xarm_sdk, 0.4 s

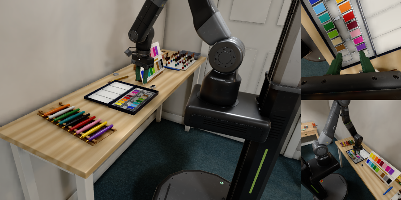R 428 -114 91, 1 1 -100, 89 -45 0, 41. Base. Camera 98 857 497, 24 -86 -45, -95 -31 7
arm.set_servo_cartesian([428.0, -114.3, 90.9, 179.9, -0.7, 63.3])
arm.set_gripper_position(314)
base.move(0.0, 0.0, 0.0)

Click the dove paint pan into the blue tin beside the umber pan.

arm.set_servo_cartesian([518.1, -154.0, 102.4, 179.8, -1.0, 36.8])
